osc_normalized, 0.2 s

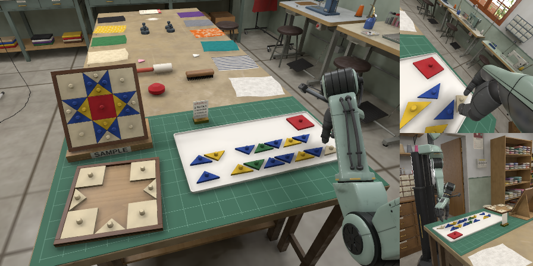R 355 -402 75, 1 1 -100, -24 -97 -1, 12, tips 19 34 148, 21 79 150, 8 52 90, -13 48 79. Base. Camera 245 339 583, 53 -57 -63, -73 -69 0

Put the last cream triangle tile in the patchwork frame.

[-0.077, -0.097, -0.079, -0.004, 0.002, -0.083, 0.78, 0.000, 0.000, 0.000, 0.000, 0.000, 0.000, 0.000, 0.000, 0.000, 0.000, 0.000, 0.000, 0.000, 0.000, 0.000]
